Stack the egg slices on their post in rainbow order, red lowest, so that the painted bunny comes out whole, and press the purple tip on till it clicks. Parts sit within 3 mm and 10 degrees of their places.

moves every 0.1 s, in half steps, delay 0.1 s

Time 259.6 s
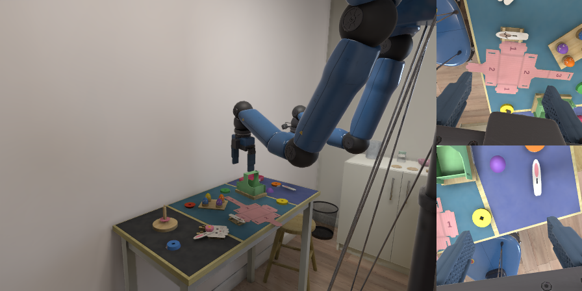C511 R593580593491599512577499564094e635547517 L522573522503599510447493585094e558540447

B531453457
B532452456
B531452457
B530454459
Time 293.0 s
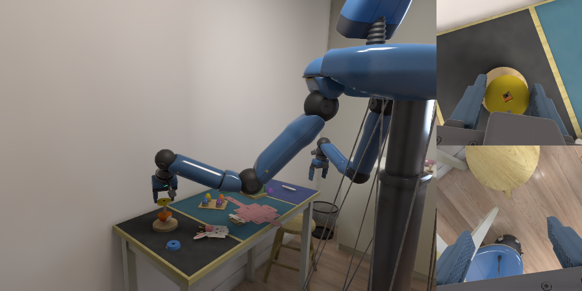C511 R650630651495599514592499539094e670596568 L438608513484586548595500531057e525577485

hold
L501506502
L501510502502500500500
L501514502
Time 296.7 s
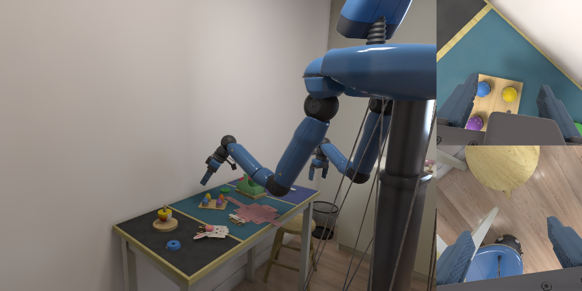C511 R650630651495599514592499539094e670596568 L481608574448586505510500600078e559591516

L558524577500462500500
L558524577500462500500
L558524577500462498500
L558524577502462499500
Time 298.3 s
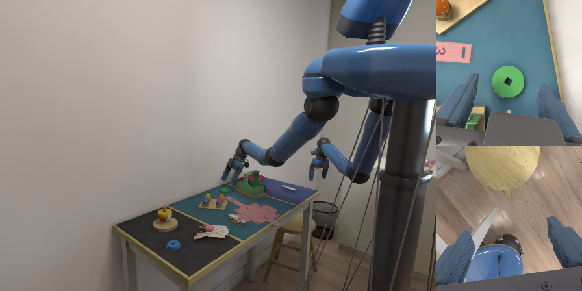C511 R650630651495599514592499539094e670596568 L506623609455586475451500587078e561569549

L478536489500500498500
L483538492
L491534496500500500475
L497524497
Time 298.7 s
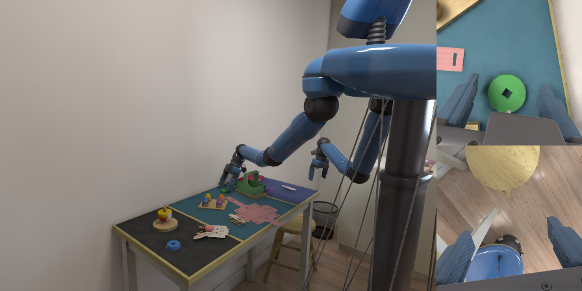C511 R650630651495599514592499539094e670596568 L503631607455586474451500587078e559568549

L498514500
hold
hold
hold
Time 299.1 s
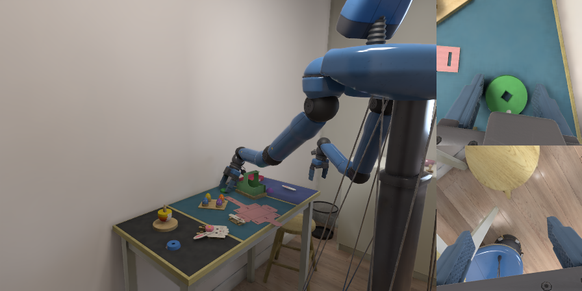C511 R650630651495599514592499539094e670596568 L502633607455586475451500587056e559568549

hold
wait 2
L493490503500502500500
L483480502500504500500
L466464498500508500500
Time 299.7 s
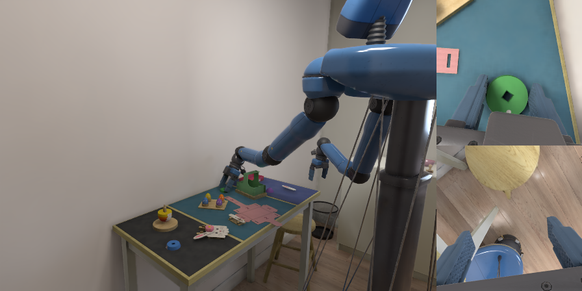C511 R650630651495599514592499539094e670596568 L501632608455586475452500588056e558568549

L449450488500510500500
L434446466500512500500
L426450446500514500500
L426458431500516500500
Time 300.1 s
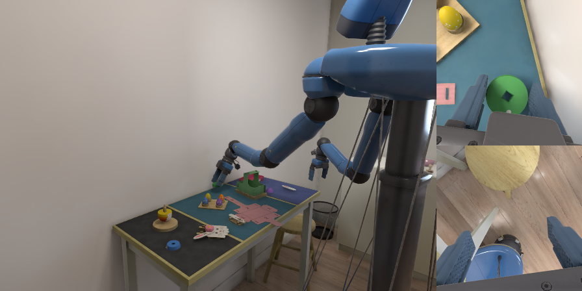C511 R650631651495599514592499539094e670596568 L487620601453586480460500592056e553572543

L429464426500516500500
L432470421500516502500
L433472419500516502500
L435476415498514500500
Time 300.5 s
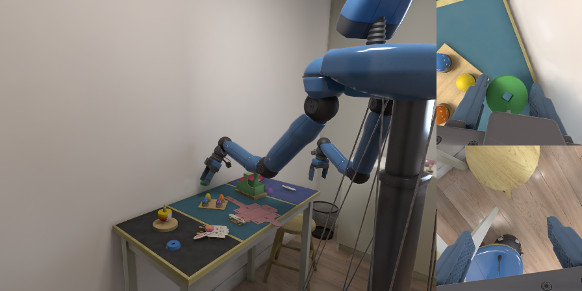C511 R650630651495599514592499539094e670596568 L472613584451586486472500596056e549579531

L437478416498514500500
L438480414500516502500
L438482412500516502500
L441484410500514500500
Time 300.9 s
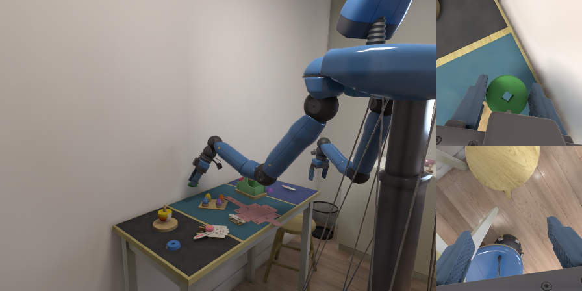C511 R650630651495599514592499539094e670596568 L458609565449586492484500599056e545583520

L443482411500514500500
L443484409500516500500
L445486409500516500500
L447488408498514501500
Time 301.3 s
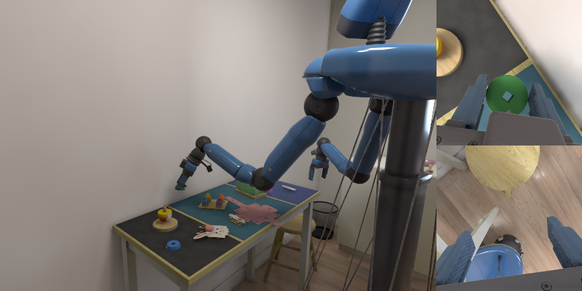C511 R650630651495599514592499539094e670596568 L445606545449586498496500600056e540585510

L450490404498514501500
L457494402500516500500
L463498401500514500500
L480506409500512500500
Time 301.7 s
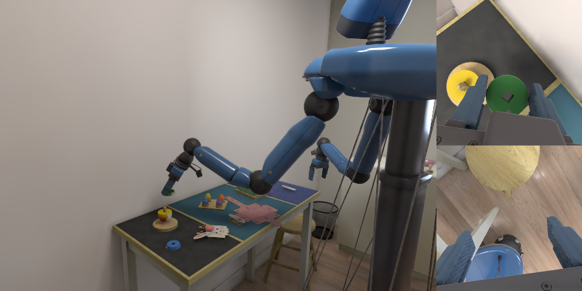C511 R650630651495599514592499539094e670596568 L437604526449586503506500600056e537585503

L495512423500512500500
L508514448500508502500
L512510474500504502500
L510506492
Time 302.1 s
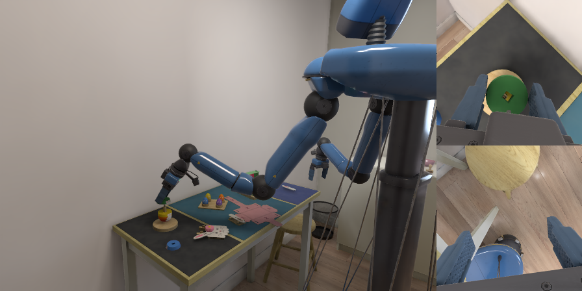C511 R650630651495599514592499539094e670596568 L436607511449586507514500599056e539587494

hold
L500500500
hold
L500500498500500498500
L502506500
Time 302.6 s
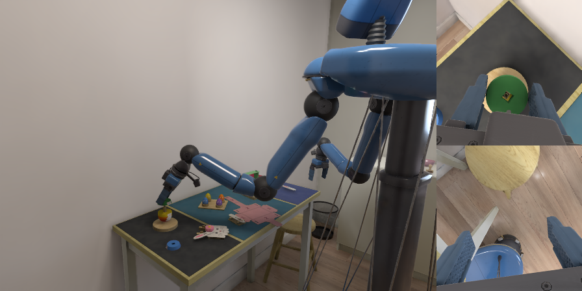C511 R650630651495599514592499539094e670596568 L437608511449586507514500599056e539587494

L502512500
L500518500
L500522498
L500526498
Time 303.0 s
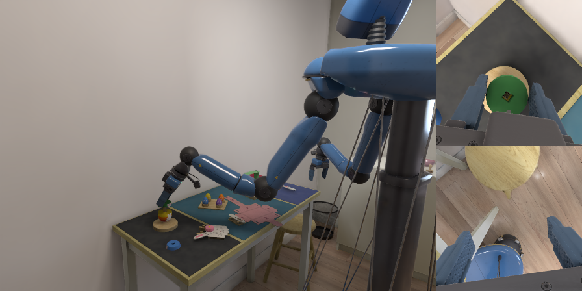C511 R650630651495599514592499539094e670596568 L437611511449586507514500599056e541588493

L500528500
L500524500
L502518500500500500516
hold
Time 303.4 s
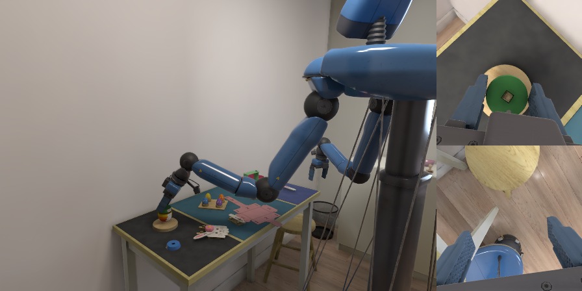C511 R650630651495599514592499539094e670596568 L437616511449586507514500599056e542589493

L500502500
hold
hold
hold
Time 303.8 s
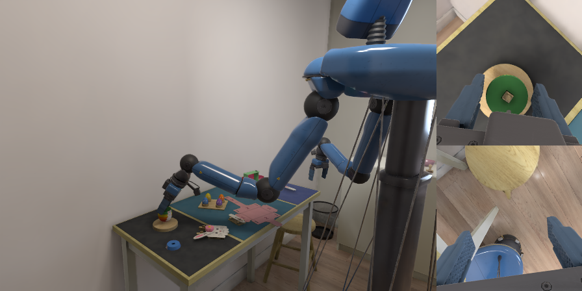C511 R650630651495599514592499539094e670596568 L437617511449586507514500599071e542589493

hold
hold
L506496499500504500500
L515492497500508502500
L525488487500516502500
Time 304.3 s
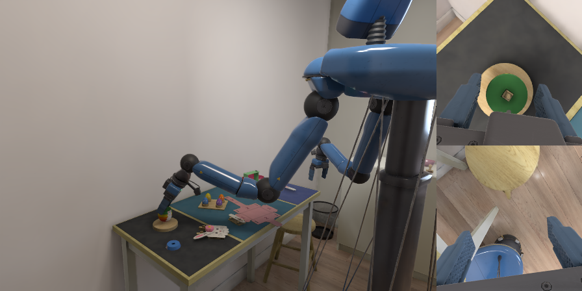C511 R650630651495599514592499539094e670596568 L438616511449586508517500599072e543590493

L534486479500522502500
L537488465501528502500
L538494451502532500500
L532498442502534500500
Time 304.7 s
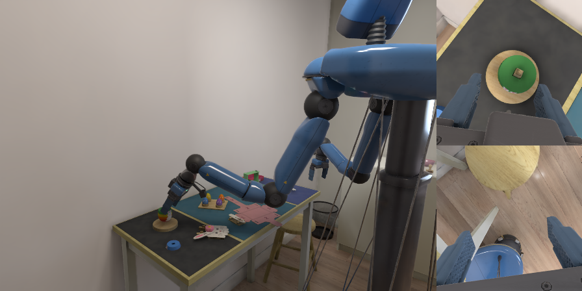C511 R650630651495599514592499539094e670596568 L445614505450585517534500594072e548592489

L525502438501536502495
L519506437501536502500
L515508436501534502500
L513510435500534502500
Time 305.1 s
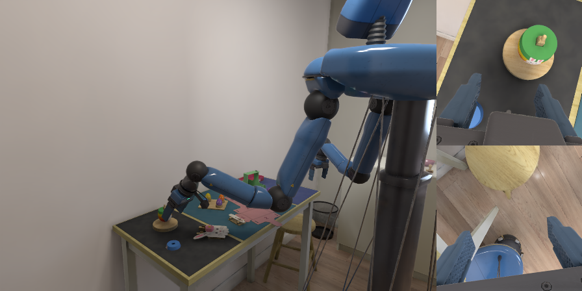C511 R650630651495599514592499539094e670596568 L450615491455584532558500582072e551593482

L513514435500534502500
L512518437502536500500
L514522440502534500500
L511528451501530502500
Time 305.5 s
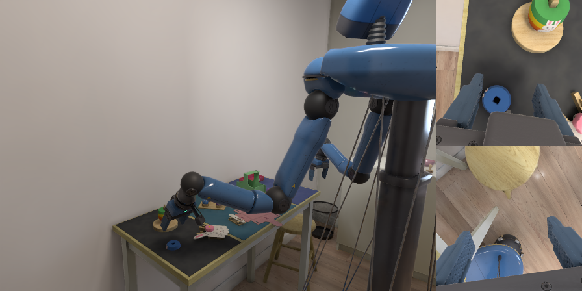C511 R650630651495599514592499539094e670596568 L454619476466583545579500561067e547591473

L508532467501524502500
L506526483500516500500
L504516493500510500500
L500508498
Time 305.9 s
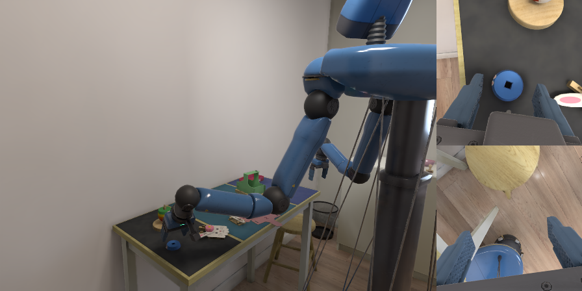C511 R650630651495599514592499539094e670596568 L455625471471582550587500550067e545589470

L500504500
L500500500498500500500
hold
L500500502500502500500
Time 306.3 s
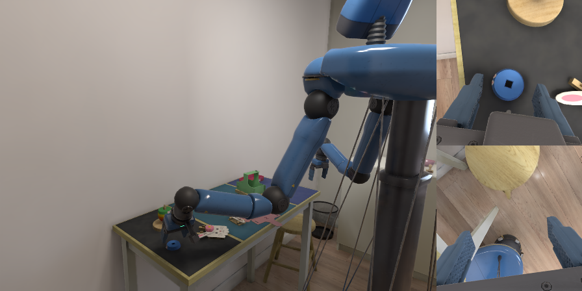C511 R650630651495599514592499539094e670596568 L455625471472582549587500549067e545589470

L498508510500506500500
L494514517500510500500
L492526519500512500500
L492536517500512500500
